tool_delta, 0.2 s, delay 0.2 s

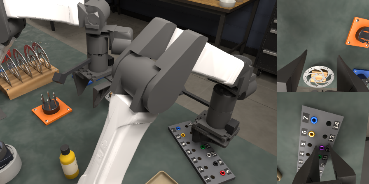R 176 501 458, 1 100 1, 69 -2 72, 28. L -152 418 533, -7 100 -1, -71 -5 70, 75. Camera 525, 0 60 80, 100 0 0

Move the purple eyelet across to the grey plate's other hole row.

R503496491500500499500 L500500500
